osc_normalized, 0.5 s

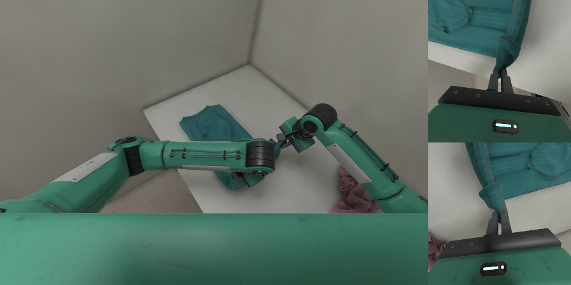R 500 -269 1003, 21 14 -97, 81 54 25, 8. L 379 -87 1003, 21 15 -97, -80 -54 -26, 7. Base. Head 0 57. Camera 120 -5 1608, 54 0 -84, 0 -100 0

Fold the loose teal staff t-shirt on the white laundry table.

[0.004, 0.001, -0.002, 0.000, 0.000, 0.000, 0.92, 0.003, 0.001, -0.002, -0.005, -0.001, -0.001, 0.87, 0.688, 0.447, -0.002, 0.000, 0.000]
